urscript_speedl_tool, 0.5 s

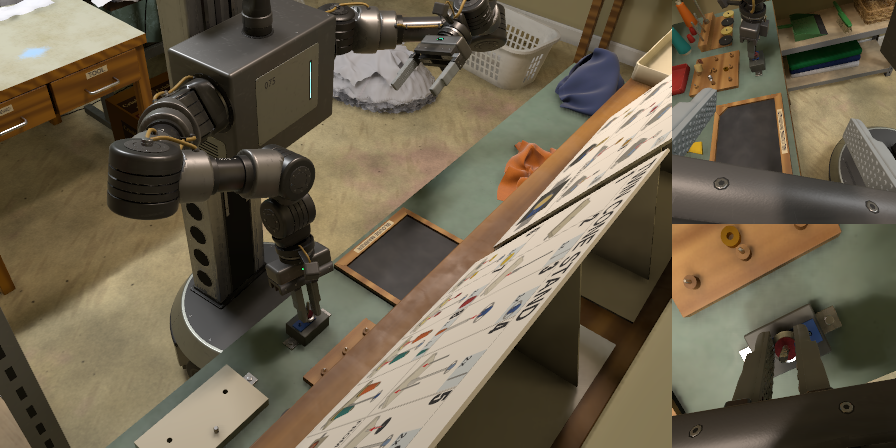R -15 922 752, 19 94 -27, -81 0 -58, 18. L 190 672 1146, -58 48 -66, -55 36 75, 110. Base. Camera 980, 3 68 73, 100 -4 0

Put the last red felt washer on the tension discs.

speedl(in_tool([0.002, 0.000, -0.004, 0.00, 0.00, 0.00]), a=5) # right
rq_move(190) # right
speedl(in_tool([0.000, 0.000, 0.000, 0.00, 0.00, 0.00]), a=5) # left
rq_move(0) # left
set_base([0.000, 0.000, 0.000])
